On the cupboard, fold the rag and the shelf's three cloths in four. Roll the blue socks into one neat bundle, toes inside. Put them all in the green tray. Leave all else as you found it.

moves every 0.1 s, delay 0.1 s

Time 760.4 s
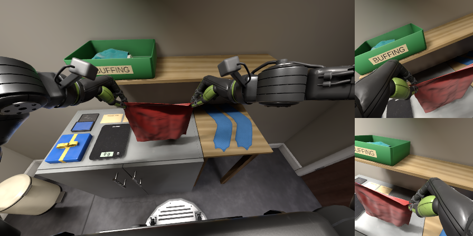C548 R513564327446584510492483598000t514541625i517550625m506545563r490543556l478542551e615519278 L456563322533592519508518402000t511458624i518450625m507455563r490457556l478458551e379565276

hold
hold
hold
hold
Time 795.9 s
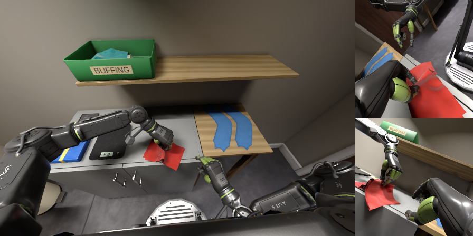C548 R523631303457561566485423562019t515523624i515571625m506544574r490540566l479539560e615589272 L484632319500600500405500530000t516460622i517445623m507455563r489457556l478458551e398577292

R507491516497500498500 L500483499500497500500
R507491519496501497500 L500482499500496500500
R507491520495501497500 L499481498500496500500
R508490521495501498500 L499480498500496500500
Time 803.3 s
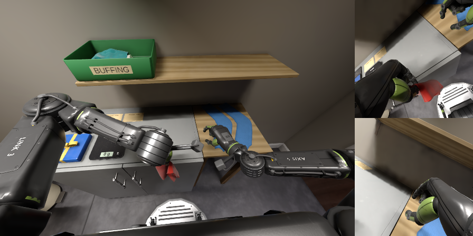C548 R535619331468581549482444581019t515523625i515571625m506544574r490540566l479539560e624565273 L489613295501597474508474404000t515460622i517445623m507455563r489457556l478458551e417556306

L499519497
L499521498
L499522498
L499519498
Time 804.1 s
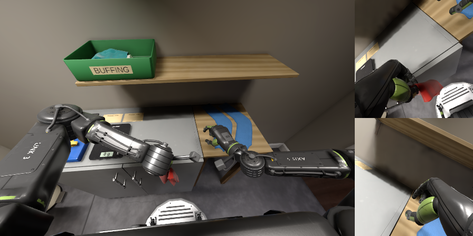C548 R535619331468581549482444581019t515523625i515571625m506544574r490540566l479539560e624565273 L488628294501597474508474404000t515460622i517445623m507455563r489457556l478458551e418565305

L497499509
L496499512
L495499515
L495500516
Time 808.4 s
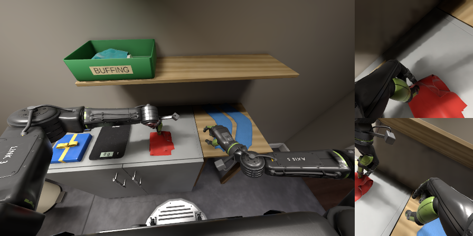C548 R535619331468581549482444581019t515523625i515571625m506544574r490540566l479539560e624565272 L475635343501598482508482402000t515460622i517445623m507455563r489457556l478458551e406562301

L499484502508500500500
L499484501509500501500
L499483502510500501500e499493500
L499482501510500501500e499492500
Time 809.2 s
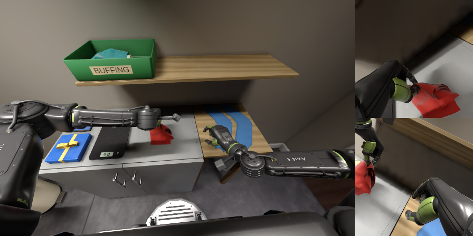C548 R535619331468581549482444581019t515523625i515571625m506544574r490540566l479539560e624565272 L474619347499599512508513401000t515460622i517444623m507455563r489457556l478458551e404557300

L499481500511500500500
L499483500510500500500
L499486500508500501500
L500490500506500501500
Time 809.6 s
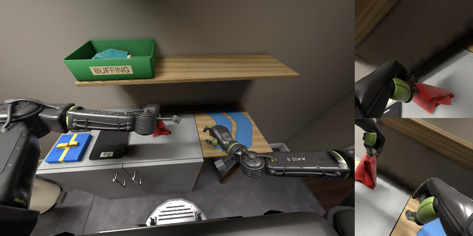C548 R535619331468581549482444581019t515523625i515571625m506544574r490540566l479539560e624565272 L474611348498596528508528404000t515460622i517444623m507455563r489457556l478458551e403555299

L500493499
L499496499502500500500
L499498499501500500500
L499500499
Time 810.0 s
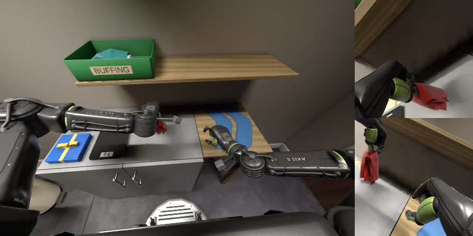C548 R535619331468581549482444581019t515523624i515571625m506544574r490540566l479539560e624565272 L474608349497594534508534406000t515460622i517444623m507455563r489457556l478458551e403555299

hold
hold
hold
hold
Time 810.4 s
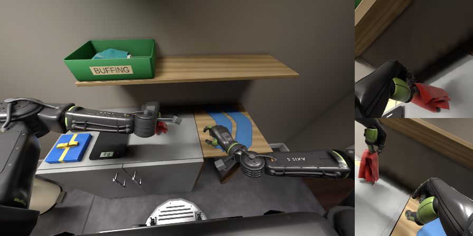C548 R535619331468581549482444581019t515523625i515571625m506544574r490540566l479539560e624565272 L474608349497594534507534406000t515460622i517444623m507455563r489457556l478458551e403555299

hold
hold
hold
hold
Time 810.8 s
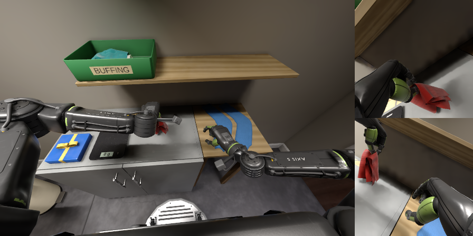C548 R535619331468581549482444581019t515523624i515571625m506544574r490540566l479539560e624565272 L474608349497594534507534406000t515460622i517444623m507455563r489457556l478458551e403555299

hold
hold
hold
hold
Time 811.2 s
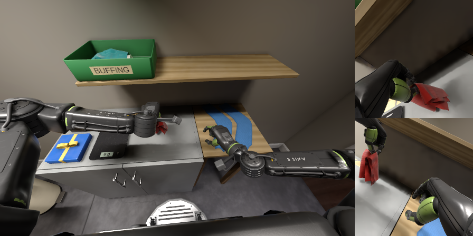C548 R535619331468581549482444581019t515523625i515571625m506544574r490540566l479539560e624565272 L474608349497594534507534406000t515460622i517444623m507455563r489457556l478458551e403555299

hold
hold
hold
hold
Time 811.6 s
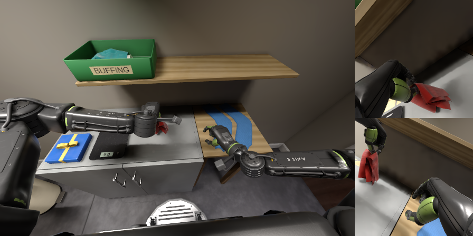C548 R535619331468581549482444581019t515523624i515571625m506544574r490540566l479539560e624565272 L474608349497594534507534406000t515460622i517444623m507455563r489457556l478458551e403555299

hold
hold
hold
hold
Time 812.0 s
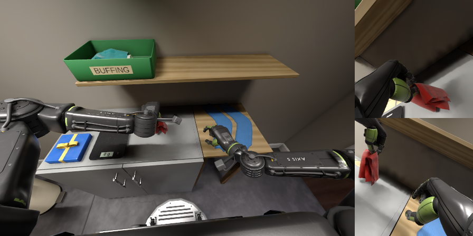C548 R535619331468581549482444581019t515523625i515571625m506544574r490540566l479539560e624565272 L474608349497594534507534406000t515460622i517444623m507455563r489457556l478458551e403555299

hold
L500499496499500500500
L501498493498500500500e501496501
L503498489497500499500e501496501
L504498485495500499500e503495502
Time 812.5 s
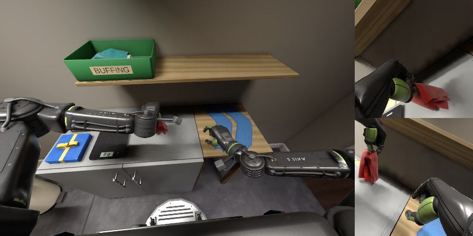C548 R535619331468581549482444581019t515523625i515571625m506544574r490540566l479539560e624565272 L475608347497594533507533406000t515460622i517444623m507455563r489457556l478458551e403554300

L506497481493500500500e505496503
L507497478493500500500e504497503
L507496476492500499500
L507497474491500499500
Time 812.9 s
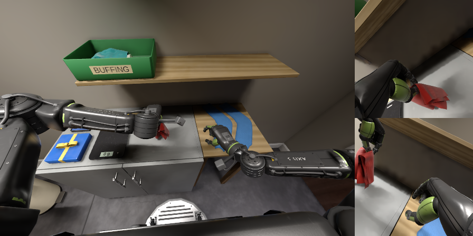C548 R535619331468581549482444581019t515523625i515571625m506544574r490540566l479539560e624565272 L477607340498597524508524403000t515460622i517444623m507455563r489457556l478458551e405552301

L507498474491500499500
L508498474491500499500
L507498476491500499500
L506498477492500499500e507497504
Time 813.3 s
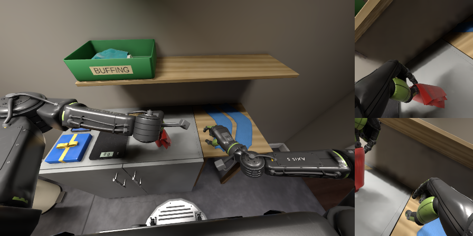C548 R535619331468581549482444581019t515523625i515571625m506544574r490540566l479539560e624565272 L481607328499599511508511401000t515460622i517444623m507455563r489457556l478458551e407553302

L505499478493500499500e507497504
L505500478493500500500e506500504
L504502476492500500500e507501504
L505502475491500499500e505502503
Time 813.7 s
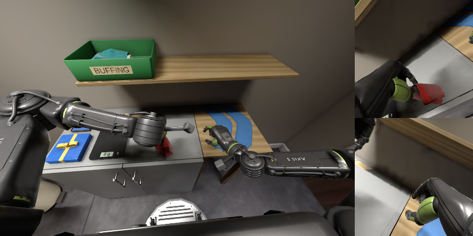C548 R535619331468581549482444581019t515523624i515571625m506544574r490540566l479539560e624565273 L484607318500600499508499400000t515460622i517444623m507455563r489457556l478458551e410552303

L505502476491500499500
L505504476492500499500
L504505477492500499500
L504505478492500500500
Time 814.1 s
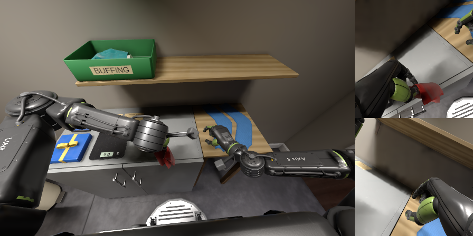C548 R535619331468581549482444581019t515523624i515571625m506544574r490540566l479539560e624565273 L486608307502599486508486401000t515460622i517445623m507455563r489457556l478458551e413554305

L504506480493500500500
L503506483495500499500
L501506486496500499500
L500507490
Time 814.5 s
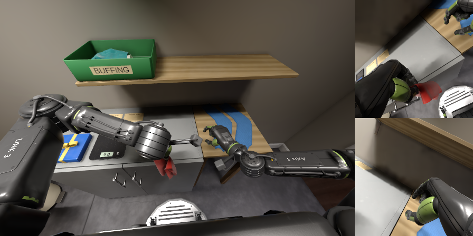C548 R535619331468581549482444581019t515523624i515571625m506544574r490540566l479539560e624565273 L488611298502597476508476403000t515460622i517445623m507455563r489457556l478458551e416557306

L500510494499500500500
L500514496
L500518497
L499520497
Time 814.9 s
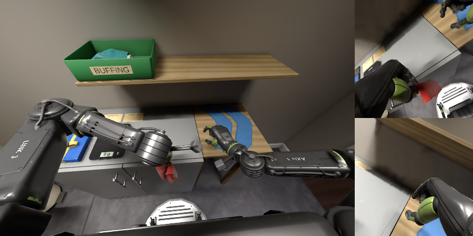C548 R535619331468581549482444581019t515523625i515571625m506544574r490540566l479539560e624565273 L489616295502597474508474404000t515460622i517445623m507455563r489457556l478458551e417561306

L499521497
L499520498e500508499
L499516498e500506499
L499510499
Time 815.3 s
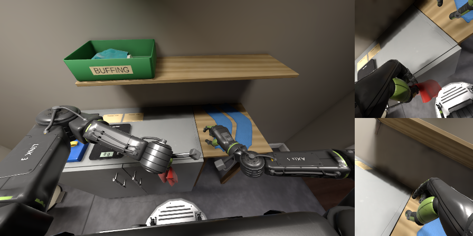C548 R535619331468581549482444581019t515523624i515571625m506544574r490540566l479539560e624565273 L489624294502596474508474404000t515460622i517445623m507455563r489457556l478458551e417566305

L499505501
L498502504
L497500507
L496499511
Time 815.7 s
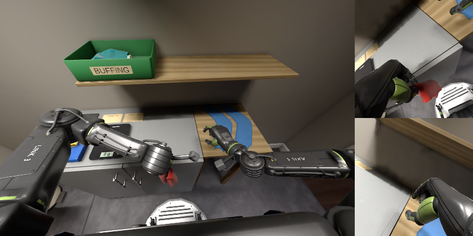C548 R535619331468581549482444581019t515523625i515571625m506544574r490540566l479539560e624565273 L489629295502597474508474404000t515460622i517445623m507455563r489457556l478458551e416568304

L496499514
L495499515
L494499517
L495499518
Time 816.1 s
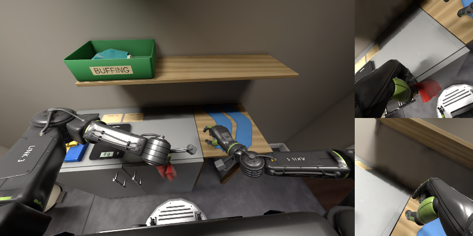C548 R535619331468581549482444581019t515523624i515571625m506544574r490540566l479539560e624565273 L487629300502597474508474404000t515460622i517445623m507455563r489457556l478458551e413567303

L495500517
L494500516
L494500516
L494501517500500500500e496494499
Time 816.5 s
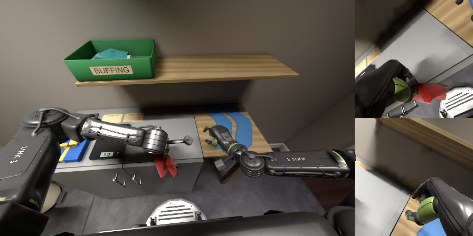C548 R535619331468581549482444581019t515523624i515571625m506544574r490540566l479539560e624565273 L485629309502596474508474404000t515460622i517445623m507455563r489457556l478458551e410566302

L494502517498500500500
L494503517497500500500
L493504517497500499500
L493505518497500499500
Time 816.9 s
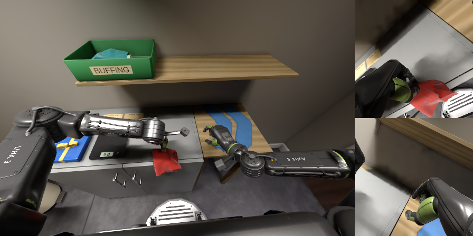C548 R535619331468581549482444581019t515523625i515571625m506544574r490540566l479539560e624565273 L483630317502596471508471405000t515460622i517445623m507455563r489457556l478458551e408564301

L493505518497500500500
L493504518497500500500
L493504518497500499500
L493505520497500499500
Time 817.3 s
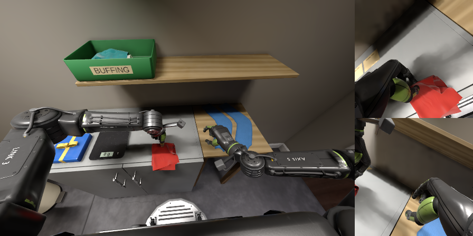C548 R535619331468581549482444581019t515523625i515571625m506544574r490540566l479539560e624565272 L480633324503594467508467406000t515460622i517445623m507455563r489457556l478458551e407564301

L493506521496500500500
L493507522496500500500
L493507522496500499500e508501504
L494507521496500499500
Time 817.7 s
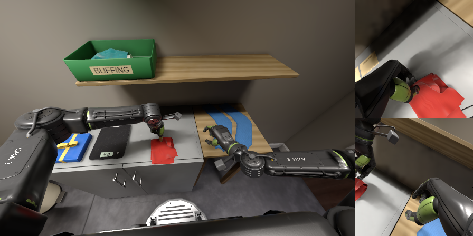C548 R535619331468581549482444581019t515523625i515571625m506544574r490540566l479539560e624565272 L477636335503592460507460409000t515460622i517445623m507455563r489457556l478458551e408566301

L494506519497500500500
L494505516497499500500
L496503511
L498502507499500500500
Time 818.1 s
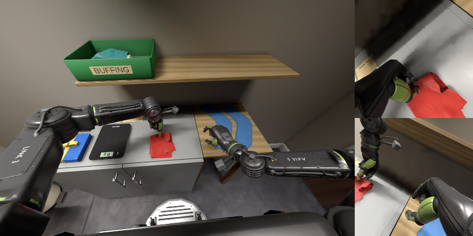C548 R535619331468581549482444581019t515523624i515571625m506544574r490540566l479539560e624565272 L475639343504589455507454411000t515460622i517445623m507455563r489457556l478458551e412567303

hold
L499499500
hold
hold
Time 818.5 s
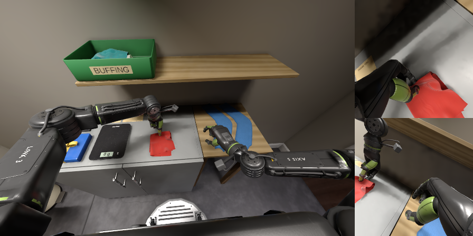C548 R535619331468581549482444581019t515523625i515571625m506544574r490540566l479539560e624565272 L475640345504588454507453412000t515460622i517445623m507455563r489457556l478458551e413567303

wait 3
L499499499
hold
hold
R497499499
R494500499500499501500t500501500i500499500
R489501500500498503500
R484502500499498504500
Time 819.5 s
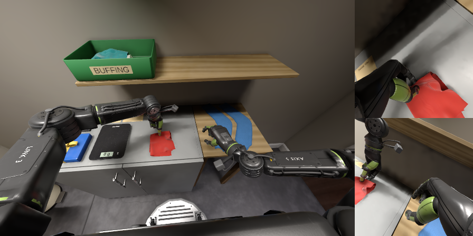C548 R533619331466581548482444581018t515523624i515570625m506543574r490540566l479539560e624566273 L474640345504589454507454412000t515460622i517445623m507455563r489457556l478458551e413567303

R480503500499499504500
R477504501499498505500
R475505501499498505500e485511520
R474505501499498505500e483511521
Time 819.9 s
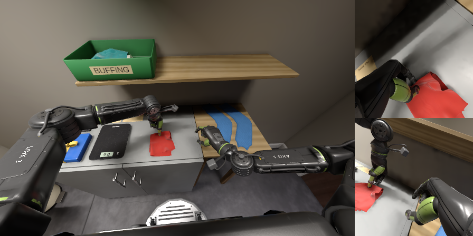C548 R524621331459579546484444581018t515524624i515570625m506543574r490540566l479539560e619570279 L474640345504589454507453412000t515460622i517445623m507455563r489457556l478458551e413567303

R474504500500498505500
R475505500500499504500t500501500i500499500
R477505499499499503500
R480506499499499502500
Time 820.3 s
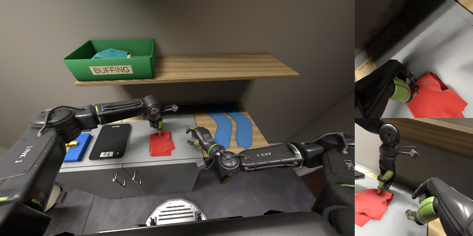C548 R512624332452576544486444581017t515524625i515570625m506543574r490540566l479539560e612576287 L475640345504589454507453412000t515460622i517445623m507455563r489457556l478458551e413567303

R482507498
R483508498e484509512
R484508498
R484510498
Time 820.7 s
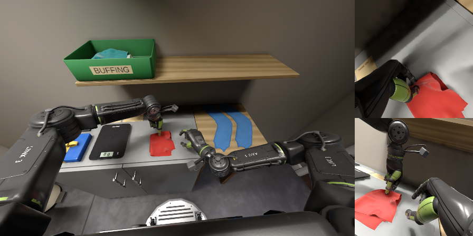C548 R505628332451576543486444582017t515524625i515569625m506543574r490540566l479539560e605581292 L475640345504589454507454412000t515460622i517445623m507455563r489457556l478458551e413567303

R485511497
R486511498
R488510498
R489508498
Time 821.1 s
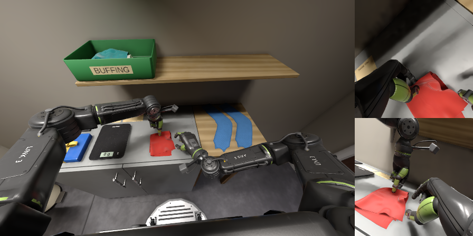C548 R498633331451576543486444582017t515524625i515569625m506543574r490540566l479539560e599587295 L475640345504589454507453412000t515460622i517445623m507455563r489457556l478458551e413567303

R492506499
R495504499
Re496499503
hold
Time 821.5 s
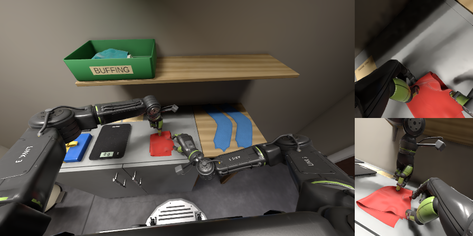C548 R495636331451576543486444582017t515524625i515569625m506543574r490540566l479539560e595590295 L475640345504589454507453412000t515460622i517445623m507455563r489457556l478458551e413567303

R500499499
hold
hold
R500500500497500499500
R499501501494500498500
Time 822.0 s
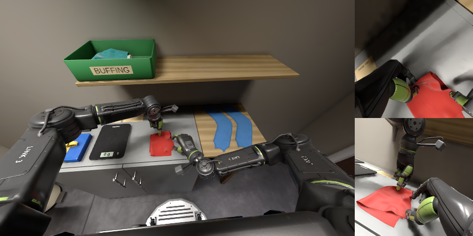C548 R495636331451576543486444582017t515524625i515569625m506543574r490540566l479539560e595590296 L475640345504589454507453412000t515460622i517445623m507455563r489457556l478458551e413567303

R499501502491501497500
R499501502489501496500
R499501501490501496500
R499501501493501497500
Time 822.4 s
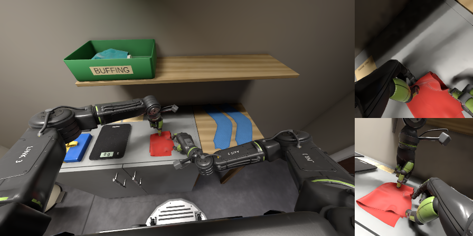C548 R495637332455583533485456588017t515524625i515569625m506543574r490540566l479539560e594587298 L475640345504589454507453412000t515460622i517445623m507455563r489457556l478458551e413567303

R500500500496500499500
R500499500499500500500
R500499499
hold
